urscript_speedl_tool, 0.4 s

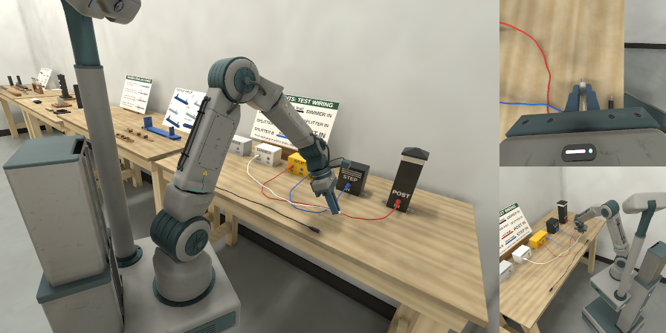R 310 452 693, 43 86 -26, -50 0 -87, 12. Base. Camera 519, 2 41 91, 100 -5 0

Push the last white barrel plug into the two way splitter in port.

speedl(in_tool([-0.067, -0.115, -0.083, 0.36, 0.01, -0.62]), a=5)
rq_move(255)
set_base([0.000, 0.000, 0.000])
